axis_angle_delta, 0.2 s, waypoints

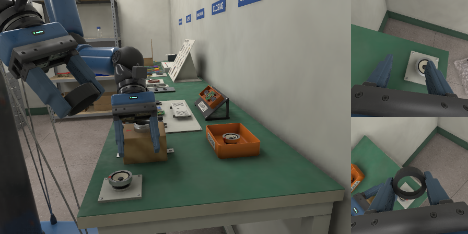R 578 -96 217, 62 15 -77, 4 -99 -16, 56. L 574 30 81, 49 -47 -73, -69 -72 0, 62. Camera 916 -328 305, -54 78 -31, 83 56 -4

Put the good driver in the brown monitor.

right position: 0.0 0.0 0.1; gripper: 4.2
left position: -1.6 -4.4 -1.6; rotation: -0.16 -0.19 -0.97 7.2; gripper: 6.5
